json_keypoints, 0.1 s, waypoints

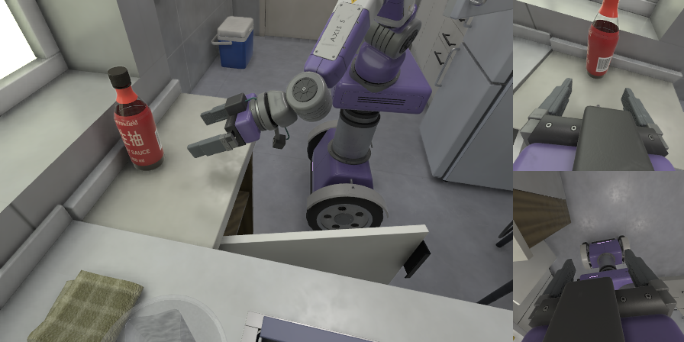R 429 11 1022, 0 0 -100, 0 -100 0, 94. L 464 618 902, 91 2 -42, 3 -100 0, 94. Camera 296 1066 1266, 9 -70 -71, -99 -13 0
{"right": {"points": [429.1, 11.0, 1142.5, 429.1, 68.1, 1022.5, 429.1, -45.9, 1022.5]}, "left": {"points": [355.4, 615.5, 952.2, 465.6, 561.1, 901.8, 462.6, 675.1, 901.3]}}

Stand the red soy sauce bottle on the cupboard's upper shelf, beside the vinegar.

{"right": {"points": [429.4, 10.8, 1143.2, 429.4, 67.8, 1023.2, 429.4, -46.2, 1023.2]}, "left": {"points": [400.8, 620.2, 965.5, 511.3, 566.2, 915.2, 508.0, 680.2, 914.8]}}
